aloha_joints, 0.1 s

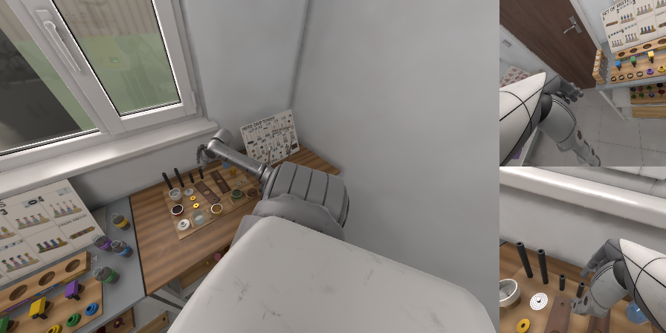R joints 2 43 9 100 40 -62 42, 583 -558 169, 21 35 -91, 85 -53 -1, 25, tips 14 22 134, 16 79 135, 7 47 80, -11 43 72. L joints -3 56 28 134 61 -96 22, 451 511 372, 0 0 -100, -100 0 0, 104, tips 9 10 133, 25 -112 135, 6 -113 135, -11 -113 131. Torso joints 811. Base. Head -66 44. Camera 86 -75 774, 29 -66 -70, -91 -40 0
[-0.055, 0.975, 0.496, 2.343, 1.060, -1.676, 0.385, 1.00, 0.009, 0.010, 0.133, 0.025, -0.112, 0.135, 0.006, -0.113, 0.135, -0.011, -0.113, 0.131, 0.034, 0.748, 0.153, 1.744, 0.704, -1.089, 0.728, 0.24, 0.014, 0.022, 0.134, 0.016, 0.079, 0.135, 0.007, 0.047, 0.080, -0.011, 0.043, 0.072, 0.811, 0.000, 0.000, 0.000, -1.155, 0.769]

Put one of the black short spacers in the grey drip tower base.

[-0.056, 0.975, 0.497, 2.344, 1.061, -1.676, 0.384, 1.00, 0.009, 0.010, 0.133, 0.025, -0.112, 0.135, 0.006, -0.113, 0.135, -0.011, -0.113, 0.131, 0.119, 0.737, 0.112, 1.562, 0.712, -1.001, 0.655, 0.19, 0.014, 0.026, 0.134, 0.016, 0.076, 0.135, 0.007, 0.047, 0.080, -0.011, 0.043, 0.072, 0.811, 0.000, 0.000, 0.000, -1.154, 0.769]
